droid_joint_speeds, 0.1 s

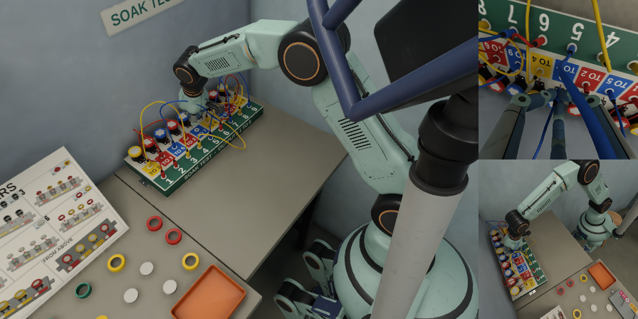R joints -4 28 82 -15 44 -60, 615 1 98, 29 -15 -95, 30 95 -6, 5, tips 0 -12 146, 7 5 146, -10 6 146. Torso joints 169. Base. Camera -3 489 781, 43 -49 -76, -77 -64 -3

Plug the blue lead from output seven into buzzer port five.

[-0.03, 0.11, -0.01, -0.13, -0.03, 0.11, 1.00, 0.000, 0.000, 0.000, 0.000, 0.000, 0.000, 0.000, 0.000, 0.000, 0.000, 0.000, 0.000, 0.00]
